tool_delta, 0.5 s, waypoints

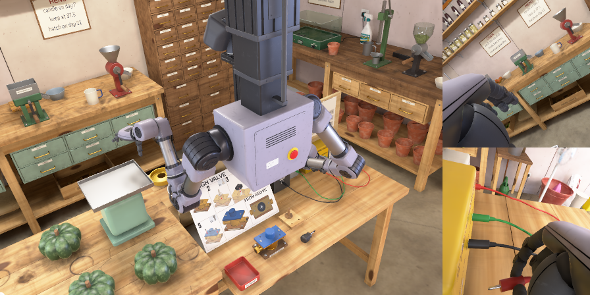R 419 1237 1598, -10 96 28, 99 7 10, 0, tips 11 36 108, 21 54 109, 5 45 62, -12 43 55, -28 40 50. L -454 845 1350, -25 93 25, 68 36 -64, 96, tips 15 12 123, 26 -105 124, 5 -106 125, -16 -106 122, -40 -102 103. Base. Camera 2066, -4 55 83, 100 8 0

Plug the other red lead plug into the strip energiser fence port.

R512493506500500500500t506511495i499490494m500499500r500501500l500501499 L500500500500500500500 B500500501
